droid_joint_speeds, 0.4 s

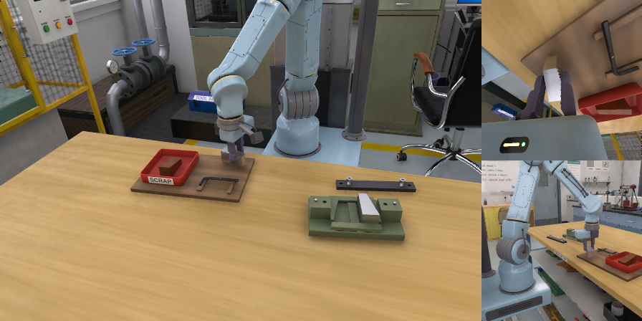R joints -28 16 -52 128 6 50 53, 401 -100 51, 0 1 -100, 97 -24 0, 25. Torso joints 364. Camera 1150 225 549, -78 -32 -53, -34 94 -7

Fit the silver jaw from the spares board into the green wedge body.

[-0.02, -0.03, -0.02, -0.02, -0.05, 0.04, 0.03, 1.00, 0.000]
